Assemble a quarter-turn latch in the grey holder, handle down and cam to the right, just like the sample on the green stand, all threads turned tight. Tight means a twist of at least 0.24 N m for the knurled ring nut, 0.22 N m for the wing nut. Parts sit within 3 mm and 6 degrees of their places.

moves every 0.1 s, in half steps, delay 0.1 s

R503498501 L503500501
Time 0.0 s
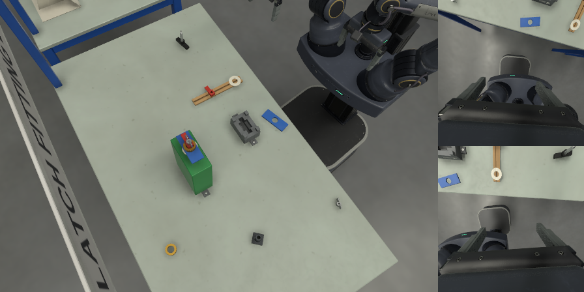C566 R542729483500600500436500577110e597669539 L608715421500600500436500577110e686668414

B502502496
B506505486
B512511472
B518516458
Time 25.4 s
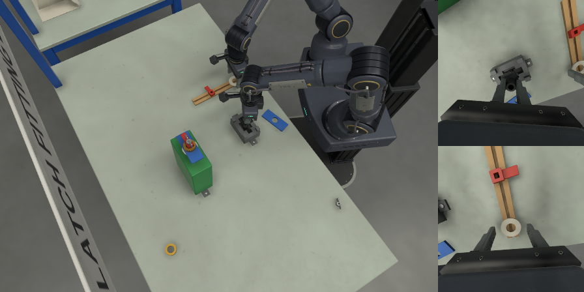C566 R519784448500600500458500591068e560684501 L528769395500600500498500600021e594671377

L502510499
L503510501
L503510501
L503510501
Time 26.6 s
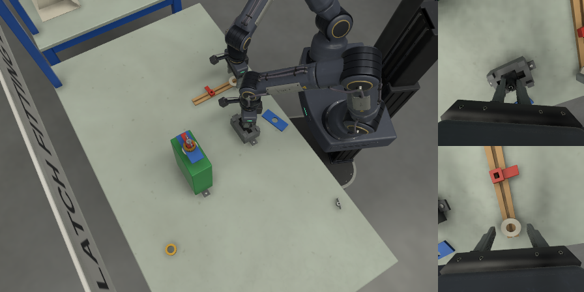C566 R519784448500600500458500591068e560684501 L528777395500600500498500600021e591673378

L503510501
L503508501
L502504499
L502500499502500499500
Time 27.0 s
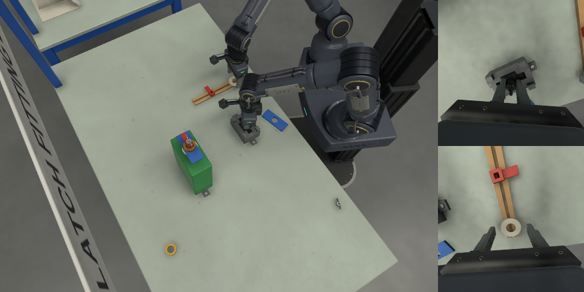C566 R519784448500600500458500591068e560684501 L528779395500600500498500600021e589673378

hold
hold
R504506500 L503500501498500501510
R504514500
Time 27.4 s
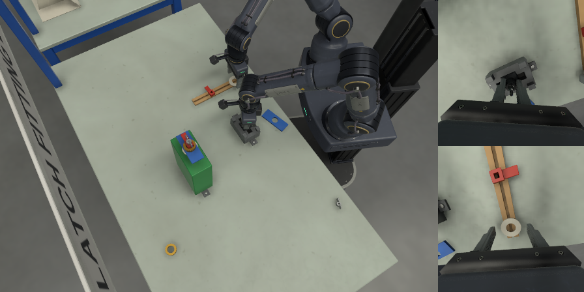C566 R519784448500600500458500591068e560684501 L528779395501600501498499600021e589673378

R504516500502500499500 L503500501500500500500
R503512501
R503506501 L500498500
hold
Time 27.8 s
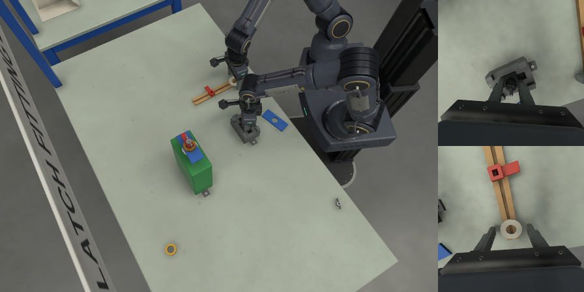C566 R519788448500600500458500591068e558685500 L528779395500600500498500600031e589673378

hold
R502498499500500500469
hold
hold
R503500501
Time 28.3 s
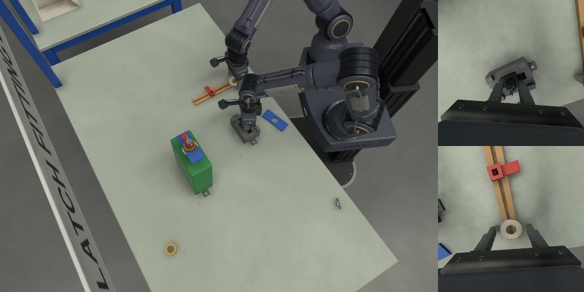C566 R520788448500600500458500591060e558685500 L528779395500600500498500600031e589673378

hold
hold
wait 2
R501486502 L503484501
R501472497 L503464501500500500525
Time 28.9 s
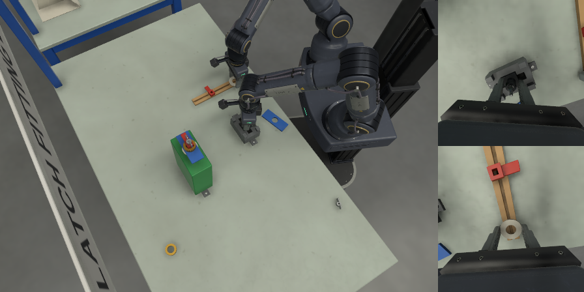C566 R520788448500600500458500591046e558685500 L528779395500600500498500600031e589673378

R505450479498498501500 L503434501
R510434457 L502416495
R514434430500496500500 L498418470500496504500
R517446406502494499500 L495436437499492507500
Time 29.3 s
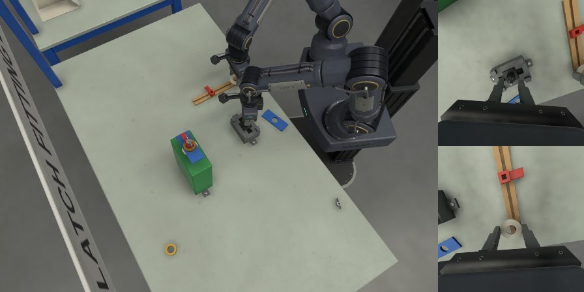C566 R520779444500600500457500590046e561683500 L528767395500600500498500600031e595671376

R520456389502492499500 L492460401499488512500
R521462386500494500500 L491478379498486514500
R522466388498494501500 L491492368497484517500
R522468388498494501500e486522424 L489496367497484517500
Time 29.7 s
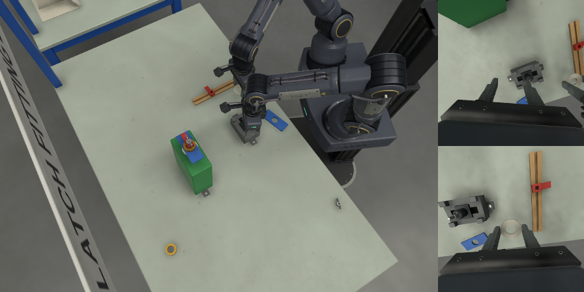C566 R524769423500600501453500589046e560684487 L526758377493600500490499600056e603670370

R520476398500494500500e486526424 L485498369495484516500
R517486406500494500500e490528427 L480500367495484516500
R513506428 L474502368496484518500
R511524454 L465506370494484519500
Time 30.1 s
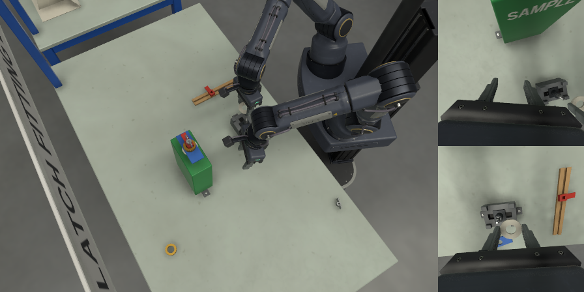C566 R527764401500600501450500586046e557688471 L523758349481598496479500598056e606671365

R505530479498498501500 L454508378494482519500
R502522495 L443512383492482520500
R502512504 L431516389491482518500
L419520397491484518500
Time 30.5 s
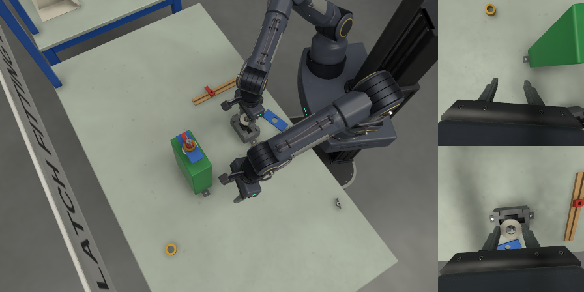C566 R528770394500600500448500586046e556692465 L512760319468594489466500594056e594677359

L407524408491484518500
L399528419493484517500
L391530430492484515500
L388532433490484516500
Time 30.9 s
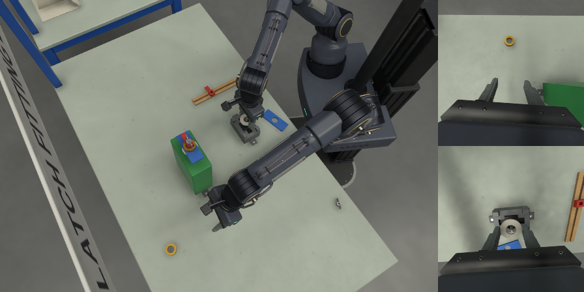C566 R528770395500600500448500586046e556691466 L495765302461590481456500590056e581687354

L393534440490486516500
L402538444492486515500
L420546457495490512500
L441552472496492509500
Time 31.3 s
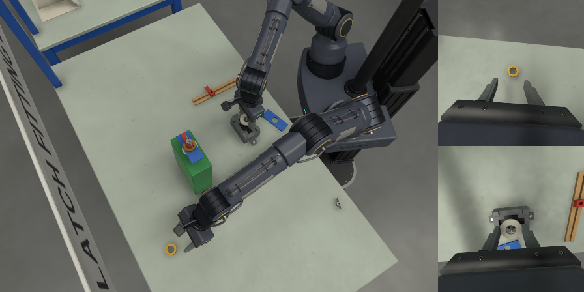C566 R528770395500600500448500586046e556691466 L473773288455585471447500585056e563708349

L470544489
L488532499497498504500
L498514505
hold
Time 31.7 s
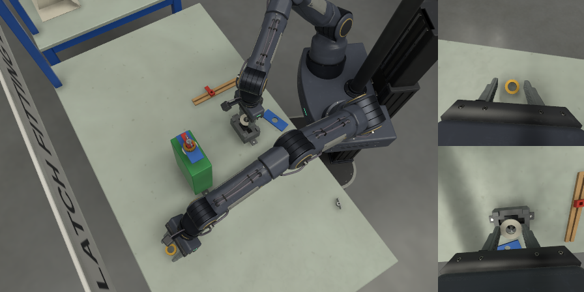C566 R528770395500600500448500586046e556691466 L465782283453582468444500583056e557723346

hold
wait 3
L502496504
L503496505
R502498504
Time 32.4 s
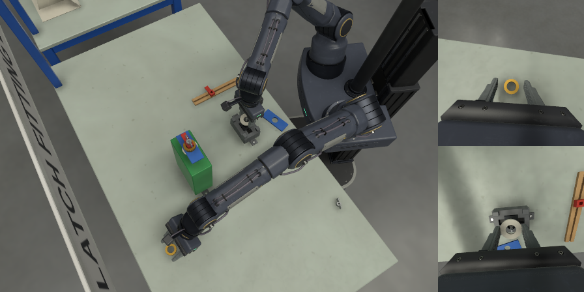C566 R528770395500600500448500586046e556691466 L465783284453582468444500583056e557723346

hold
hold
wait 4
R501500502
R501502502
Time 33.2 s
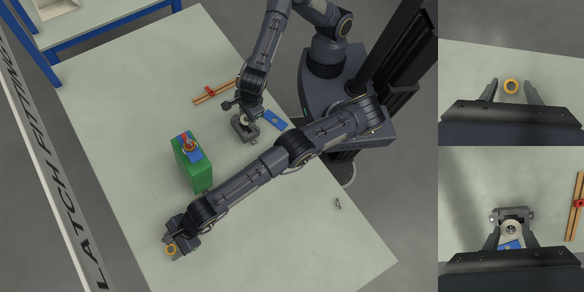C566 R528770395500600500448500586046e556691466 L465783284453582468444500583056e557722347

R502504504500502500500
R502508504
R502510504
R501510502
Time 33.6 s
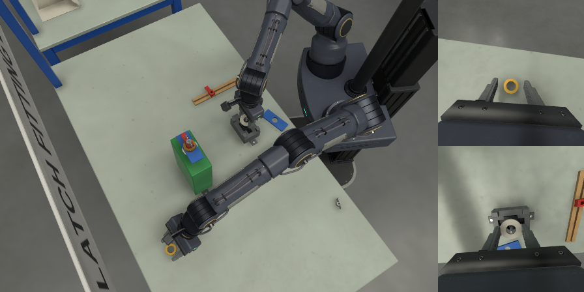C566 R528771395500600500449500586046e556692466 L465783284453582468444500583056e557722347

R501510502
R501510502
R502510504
R502512504
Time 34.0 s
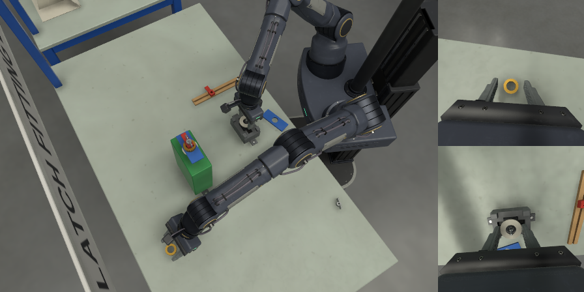C566 R528774395500600500449500586046e555692465 L465783284453582468444500583056e557722347

R502512504
R503510501
R503510501
R503510501
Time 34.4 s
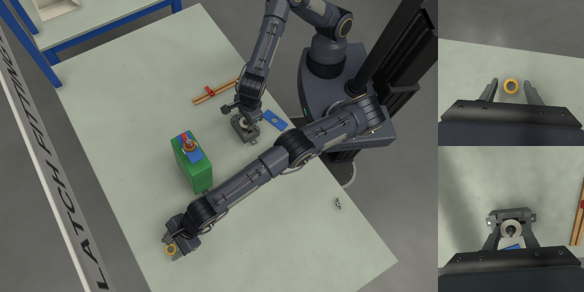C566 R528776395500600500449500586046e555693465 L465783284453582468444500583056e557722347

R502510504
R502510504
R501510502
R501510502
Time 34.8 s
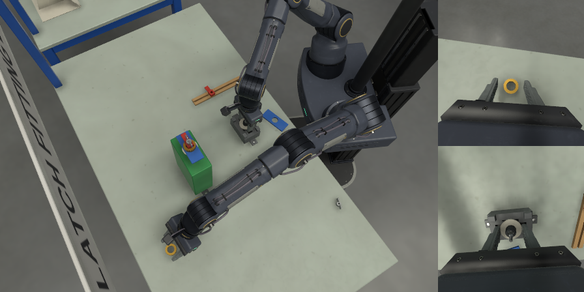C566 R528779395500600500449500586046e554694465 L465783284453582468444500583056e557722347

hold
hold
R504500503500500500510
R504500503500500500509
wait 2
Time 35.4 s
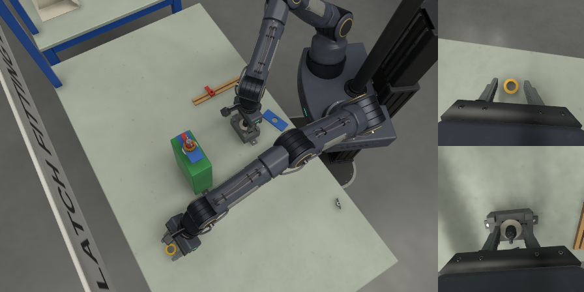C566 R528780395500600500449500586046e554694464 L465783284453582468444500583056e557722347

R501500502
hold
hold
R503490501
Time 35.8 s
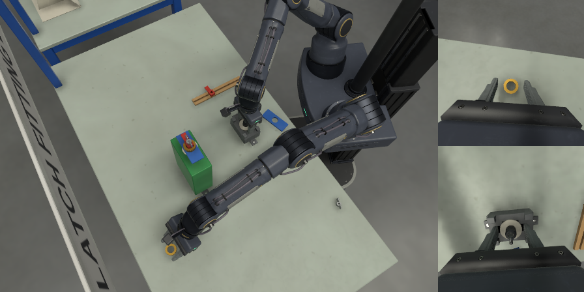C566 R528780395500600500449500586055e554694464 L465783284453582468444500583056e557722347

R503476501
R503454501
R502434504500500500540
R514436506500496500540
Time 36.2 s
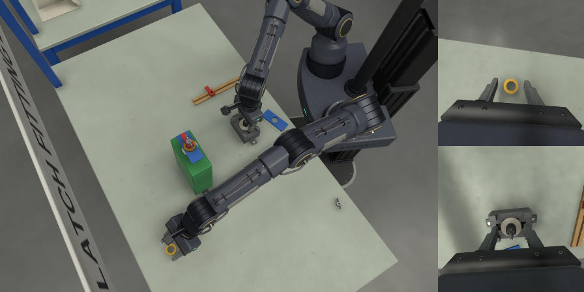C566 R528775395500600500449500586055e555693465 L465783284453582468444500583056e557722347

R531458513500490500540
R558494522500482500540
R580524529500476500540e513478529
R593548534500472500538e509482527
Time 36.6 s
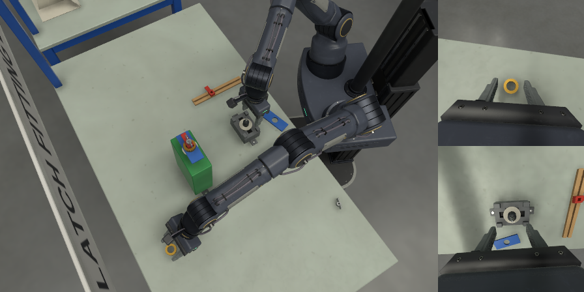C566 R534767397500600500443500582072e559688469 L465783284453582468444500583056e557722347

R591558534500474500500e506488517
R578560530500478500500
R558556522500482500500
R539546514
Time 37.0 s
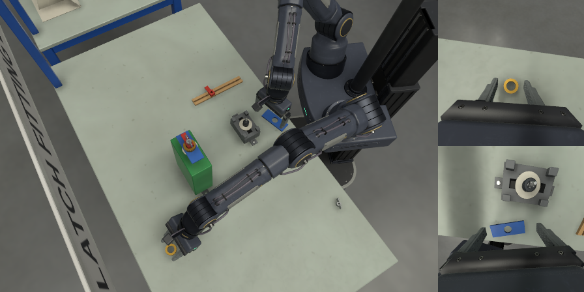C566 R552778403499600500429499571110e561684473 L465783284453582468444500583056e557722347

R518532509500496500500
R507516505
R504506503
hold
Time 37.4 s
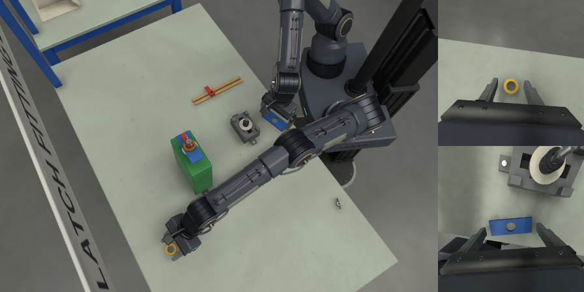C566 R557786405499600500426499567110e561685471 L465783284453582468444500583056e557722347

hold
R501500502
R501508502
R504516503
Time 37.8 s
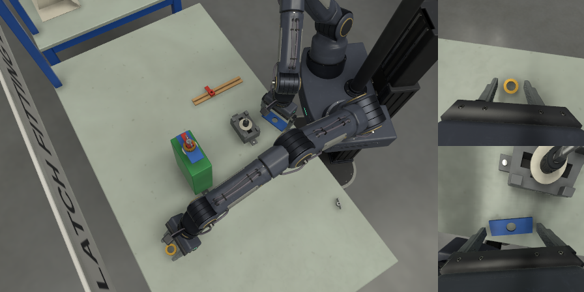C566 R557786405500600500426499567110e561685471 L465783284453582468444500583056e557722347

R504518503499500498500
R504514503
hold
hold
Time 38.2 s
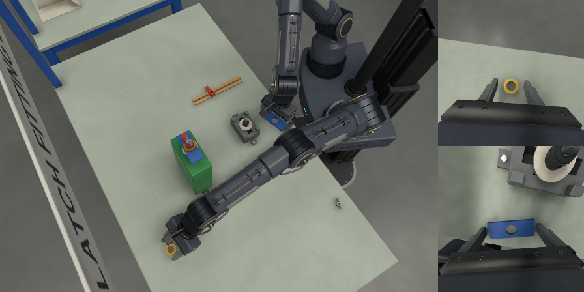C566 R558790405500600500426500567110e560686470 L465783284453582468444500583056e557722347

R501500502500500500479
hold
hold
hold
R503500501
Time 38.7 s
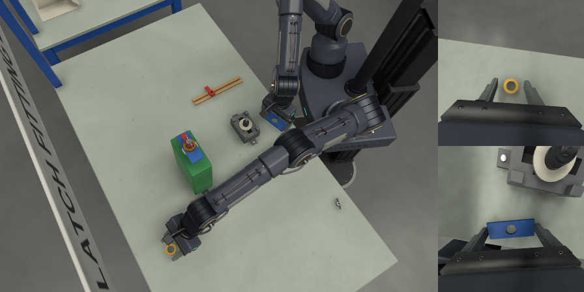C566 R557790405500600501426500567100e560686469 L465783284453582468444500583056e557722347

hold
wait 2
R503484501
R501464502
R494434501498502501500
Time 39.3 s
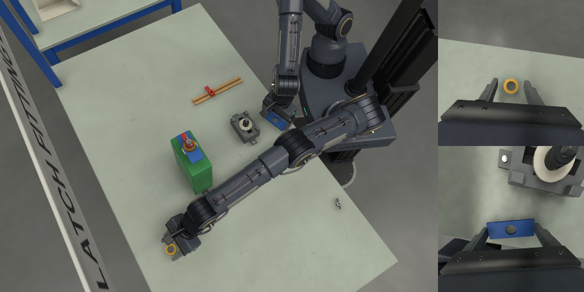C566 R558788405500600500426500567099e560686470 L465783284453582468444500583056e557722347

R482412496500504500500
R454404485500514500500
R427410474500522500500
R408422468500528500500e484518481
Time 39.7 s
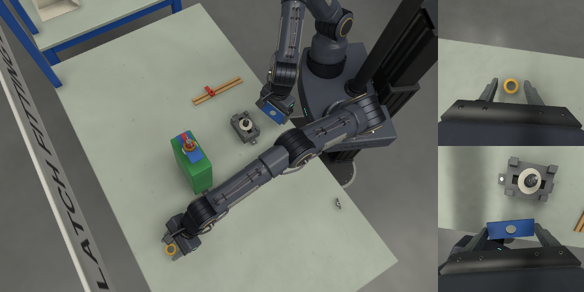C566 R551770403500600500431500572099e563682475 L465783284453582468444500583056e557722347

R405440467500528500500e478528469
R417466473500526500500e477532464
R433490478501520502500e477530464
R463526489501512502500e480526474
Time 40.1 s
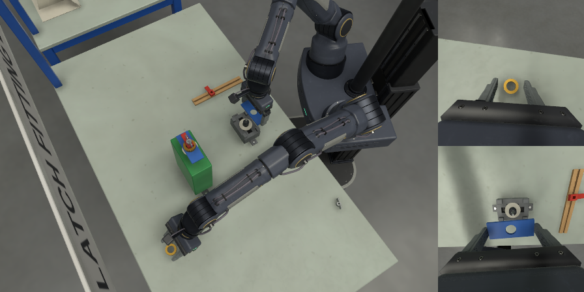C566 R532760396501600500445501584099e560687470 L465783284453582468444500583056e557723347

R485550496
R496550502
R499532503
R504514503
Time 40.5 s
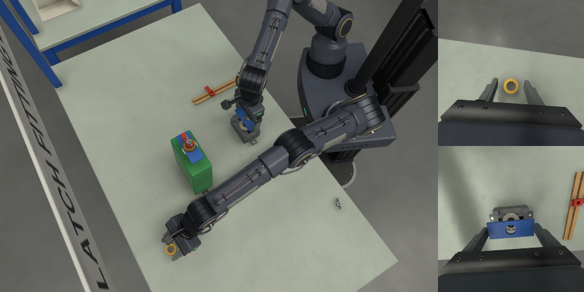C566 R528768395501600500448500586099e556691466 L465783284453582468444500583056e557722347

hold
hold
R501498502
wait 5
R502502504
